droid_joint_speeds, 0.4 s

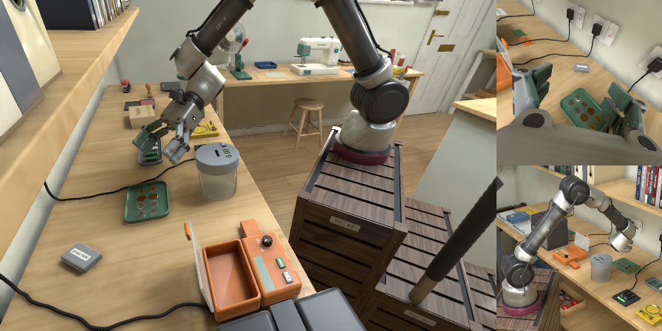R joints -30 34 103 92 48 57, 710 390 166, 4 88 -48, 99 -10 -9, 94. Camera 293 750 480, 35 -75 -56, -89 -45 4

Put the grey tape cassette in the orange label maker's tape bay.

[-0.28, 0.43, -0.63, -0.34, -0.20, 0.50, 0.16]
